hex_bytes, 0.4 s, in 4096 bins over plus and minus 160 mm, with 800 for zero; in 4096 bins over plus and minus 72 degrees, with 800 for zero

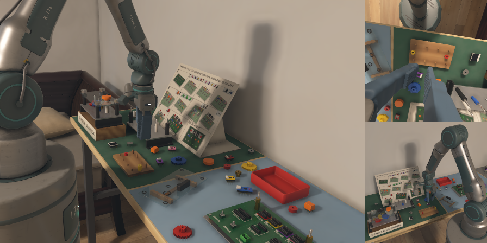R -113 449 1072, -1 100 1, -36 -1 93, 19. Base. Camera 1363, 2 35 94, 100 -5 0

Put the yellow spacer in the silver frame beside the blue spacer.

8AA64492B8108027D2CA1800800800
